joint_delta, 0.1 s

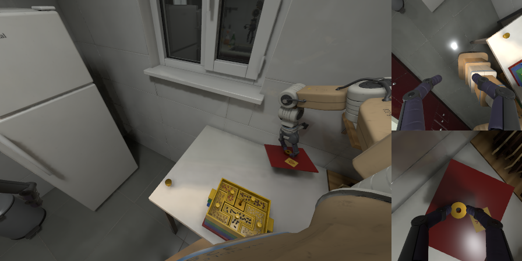R joints 92 67 -118 73 -79 -6 -70, 278 -634 940, -22 -28 -94, -96 24 15, 22, tips 0 -16 145, 0 23 146. L joints 129 38 -108 116 -83 30 -105, 341 263 1166, 0 0 -100, 0 -100 0, 59, tips 0 38 146, 0 -38 146. Torso joints 606. Base. Head -26 43. Camera 91 -38 1480, 66 -32 -68, -44 -90 0

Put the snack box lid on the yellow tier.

R602475427646443502606485t500529484i500455475 L502501497502503500501501t500500500i500500500 B500500500
